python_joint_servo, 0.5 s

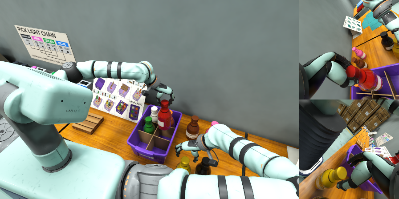R joints 40 109 -59 131 145 -50 -59, 275 -306 193, 0 0 -100, 13 99 0, 58, tips 13 4 105, 18 74 105, 3 74 105. L joints 104 21 -78 78 110 -60 32, 451 -168 317, 2 0 -100, -42 91 -1, 29, tips 12 -15 104, 18 -57 105, 3 -56 106. Torso joints 387. Base. Camera -141 -296 854, 72 25 -65, 30 -95 -3
right.servo_j([0.694, 1.911, -1.036, 2.287, 2.534, -0.868, -1.024])
right.gripper.move(0.058)
right.move_thumb(0.013, 0.004, 0.105)
right.move_index(0.018, 0.074, 0.105)
right.move_middle(0.003, 0.074, 0.105)
left.servo_j([1.809, 0.363, -1.365, 1.363, 1.912, -1.055, 0.564])
left.gripper.move(0.029)
left.move_thumb(0.012, -0.015, 0.104)
left.move_index(0.018, -0.057, 0.105)
left.move_middle(0.003, -0.056, 0.106)
torso.move(0.387)
base.move(0.000, 0.000, 0.000)

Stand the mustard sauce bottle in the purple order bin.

right.servo_j([0.690, 1.899, -1.037, 2.291, 2.511, -0.856, -1.011])
right.gripper.move(0.055)
right.move_thumb(0.013, 0.007, 0.105)
right.move_index(0.018, 0.072, 0.105)
right.move_middle(0.003, 0.071, 0.105)
left.servo_j([1.805, 0.361, -1.367, 1.365, 1.905, -1.051, 0.567])
left.gripper.move(0.014)
left.move_thumb(0.014, -0.046, 0.095)
left.move_index(0.016, -0.038, 0.098)
left.move_middle(0.004, -0.044, 0.101)
